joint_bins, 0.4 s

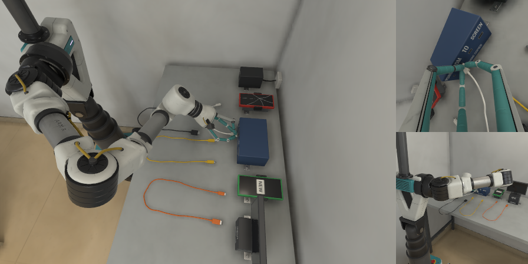R joints 105 53 -123 125 26 -67 -77, 693 -211 54, 73 -9 -67, -67 8 -74, 6, tips 0 1 196, 11 8 197, -12 7 198. Torso joints 251. Base. Camera 553 -658 781, -1 54 -84, 100 -3 -3

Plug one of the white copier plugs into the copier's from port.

128 128 128 127 128 129 128 16 128 129 128 125 126 126 132 126 126 128 128 128 128
